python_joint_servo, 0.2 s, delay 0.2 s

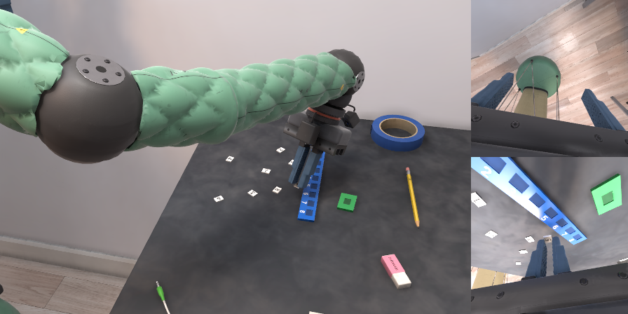R joints 51 47 -63 64 70 -104 1, 777 -565 797, -46 -8 -88, 21 -98 -2, 11. L joints 140 -7 -143 136 109 -19 103, 443 -34 1064, 0 0 -100, 0 -100 0, 110. Torso joints 804. Camera 255 -1096 1390, 47 66 -59, 81 -59 -2
right.servo_j([0.897, 0.825, -1.099, 1.109, 1.219, -1.809, 0.010])
right.gripper.move(0.011)
left.servo_j([2.441, -0.127, -2.494, 2.375, 1.907, -0.337, 1.804])
left.gripper.move(0.110)
torso.move(0.804)

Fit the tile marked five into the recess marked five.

right.servo_j([0.950, 0.799, -1.200, 1.107, 1.056, -1.727, -0.374])
right.gripper.move(0.000)
left.servo_j([2.441, -0.128, -2.495, 2.374, 1.906, -0.336, 1.805])
